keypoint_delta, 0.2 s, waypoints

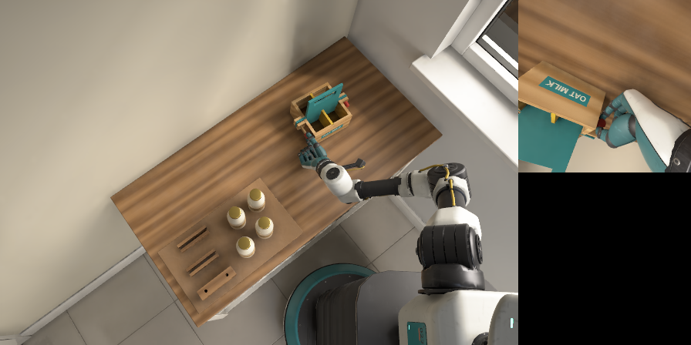R 143 1306 554, -39 -1 92, -10 99 -3, 4, tips 15 32 124, 18 59 125, 7 44 67, -9 40 60, -20 37 57. Base. Camera 2170, -2 95 31, 100 2 0

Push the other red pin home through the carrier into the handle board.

R498501500499505501500496501t502517495i501483493m500500500r500500500l501500500 B500500500
